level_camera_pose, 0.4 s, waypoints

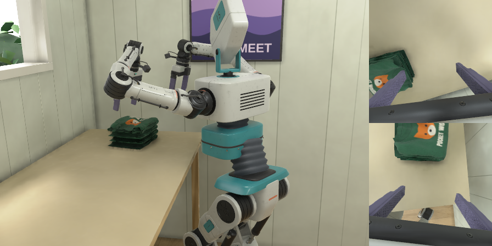R -47 327 1818, -19 98 9, 43 0 90, 128. L -274 318 1585, -23 97 11, -43 0 -90, 128. Base. Camera 1379, -1 25 97, 100 2 0
R488582705481598509543500590128 L431579646477597511457500410128 B500500500

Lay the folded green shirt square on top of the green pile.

done
